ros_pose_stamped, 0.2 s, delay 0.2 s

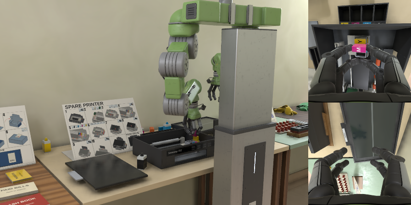R 467 -408 220, 0 0 -100, 100 0 0, 59, tips 18 -37 146, 18 37 146, -18 36 146, -18 -37 147. L 236 2 110, 15 -16 -98, -99 2 -16, 26, tips 19 20 146, 18 -22 146, -18 -5 141, -18 6 141. Base. Camera -1060 1130 567, 81 -55 -17, -56 -83 0
right_pose: {position: {x: 0.4666, y: -0.4077, z: 0.2198}, orientation: {x: 0.707, y: 0.707, z: 0.000, w: 0.001}}
right_gripper: {position: 0.0586}
right_thumb: {thumb_x: 0.0184, thumb_y: -0.0371, thumb_z: 0.1464}
right_index: {index_x: 0.0184, index_y: 0.0375, index_z: 0.1461}
right_middle: {middle_x: -0.0184, middle_y: 0.0364, middle_z: 0.1460}
right_ring: {ring_x: -0.0184, ring_y: -0.0374, ring_z: 0.1466}
left_pose: {position: {x: 0.2357, y: 0.0017, z: 0.1101}, orientation: {x: 0.693, y: -0.713, z: 0.111, w: 0.000}}
left_gripper: {position: 0.0264}
left_thumb: {thumb_x: 0.0188, thumb_y: 0.0204, thumb_z: 0.1460}
left_index: {index_x: 0.0184, index_y: -0.0220, index_z: 0.1462}
left_middle: {middle_x: -0.0184, middle_y: -0.0054, middle_z: 0.1411}
left_ring: {ring_x: -0.0184, ring_y: 0.0059, ring_z: 0.1415}
base: {forward: 0.0000, left: 0.0000, turn_left: 0.000}

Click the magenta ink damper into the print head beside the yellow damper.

right_gripper: {position: 0.0590}
right_thumb: {thumb_x: 0.0184, thumb_y: -0.0370, thumb_z: 0.1464}
right_index: {index_x: 0.0184, index_y: 0.0378, index_z: 0.1462}
right_middle: {middle_x: -0.0184, middle_y: 0.0368, middle_z: 0.1460}
right_ring: {ring_x: -0.0184, ring_y: -0.0377, ring_z: 0.1466}
left_pose: {position: {x: 0.2377, y: 0.0052, z: 0.0837}, orientation: {x: 0.696, y: -0.709, z: 0.110, w: 0.000}}
left_gripper: {position: 0.0112}
left_thumb: {thumb_x: 0.0187, thumb_y: 0.0008, thumb_z: 0.1380}
left_index: {index_x: 0.0194, index_y: 0.0050, index_z: 0.1360}
left_middle: {middle_x: -0.0184, middle_y: 0.0038, middle_z: 0.1362}
left_ring: {ring_x: -0.0184, ring_y: -0.0041, ring_z: 0.1365}
base: {forward: 0.0000, left: 0.0001, turn_left: 0.000}
